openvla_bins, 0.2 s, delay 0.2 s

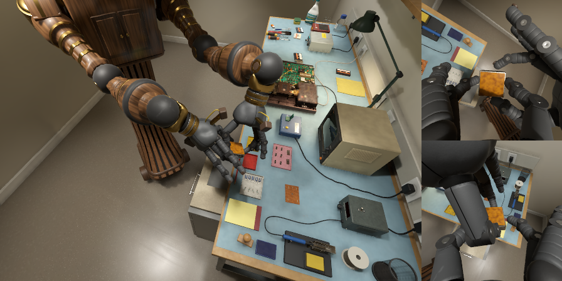R 61 21 593, 75 39 54, 13 72 -68, 52, tips 0 -33 146, 23 104 128, 0 36 148, -23 104 128. L 80 23 592, -25 86 45, -95 -12 -30, 42, tips 0 32 145, 23 -79 145, 0 -28 146, -23 -80 145. Camera 1713, 0 -61 -79

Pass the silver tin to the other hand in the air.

130 127 128 128 127 127 60 128 130 128 128 128 128 128 125 128 128 128 128 130 128 129 128 128 128 56 128 128 128 128 128 128 128 128 128 128 128 128
